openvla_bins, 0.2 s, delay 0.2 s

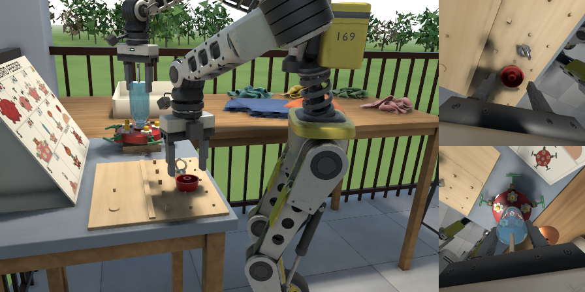R -233 -172 1031, -3 95 32, -90 -17 40, 57. L -72 48 795, -3 95 32, 86 -14 49, 66. Base. Camera 1163, 3 -95 -32

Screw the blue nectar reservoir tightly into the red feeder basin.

128 128 128 128 129 128 162 128 128 128 128 128 128 153 128 128 128
